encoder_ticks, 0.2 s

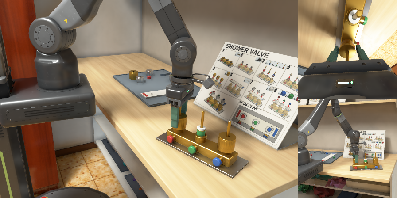R joints 31 50 98 0 31 -162, 411 -282 875, 0 0 -100, -75 -66 0, 56. Torso joints 539. Base. Camera 53 -951 1258, 33 86 -38, 94 -34 2
2395,2620,3165,2053,2406,203,56,539,0,0,2048

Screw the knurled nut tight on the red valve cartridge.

2395,2620,3165,2054,2406,204,39,539,0,0,2048
